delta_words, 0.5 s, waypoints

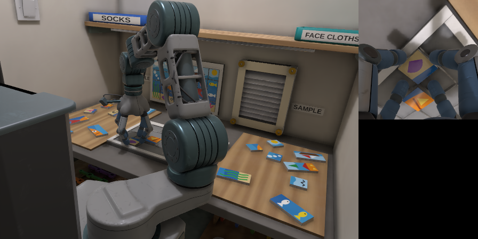R -138 414 846, 0 100 0, 48 0 88, 53, tips 0 -36 157, 36 0 158, 0 35 157, -35 0 157. Base. Camera 455, 2 37 93, 100 -6 0

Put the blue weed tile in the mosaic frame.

R right 2 up 6 near 1 tipaway 0 open 31t500485500i516500500m500517501r484500500 B500500500
